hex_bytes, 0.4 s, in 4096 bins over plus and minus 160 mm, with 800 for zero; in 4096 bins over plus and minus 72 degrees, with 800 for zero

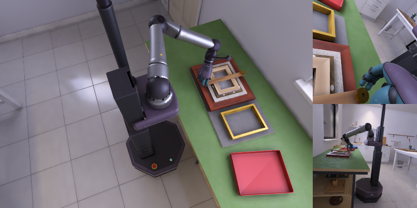R 272 1071 686, 1 100 0, -36 0 -93, 35, tips 15 21 125, 24 72 125, 6 72 125, -10 40 66, -21 39 60. Base. Camera 1989, -4 90 44, 100 4 0

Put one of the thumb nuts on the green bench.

7F48047FC800800800B2F80283E8007F37D58008007D3800800800800800800800800800800
